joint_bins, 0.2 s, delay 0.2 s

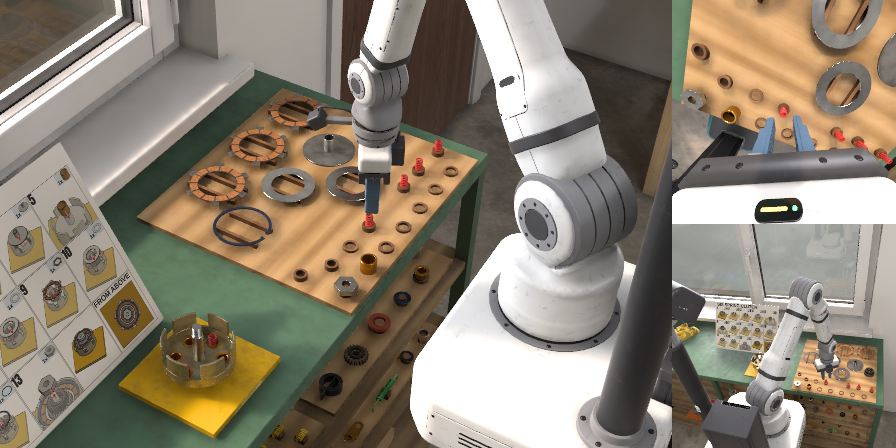R joints 26 36 129 1 15 -56, 418 -174 71, -1 1 -100, 49 -87 -1, 25. Torso joints 532. Base. Camera -191 1011 1192, 37 -65 -66, -86 -51 2

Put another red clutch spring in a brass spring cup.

127 136 127 128 121 128 58 128 128 128 128
